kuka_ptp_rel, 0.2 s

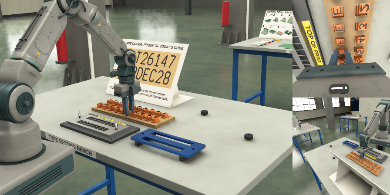R joints -5 42 -13 97 13 43 86, 599 -47 34, 0 0 -100, 98 -19 0, 21. Torso joints 540. Base. Camera -609 -857 535, 82 49 -29, 50 -86 -5

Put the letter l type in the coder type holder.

PTP_REL {A1 -0.07, A2 -0.31, A3 -0.09, A4 -0.01, A5 -0.07, A6 0.31, A7 0.06}
GRIP(0.0)
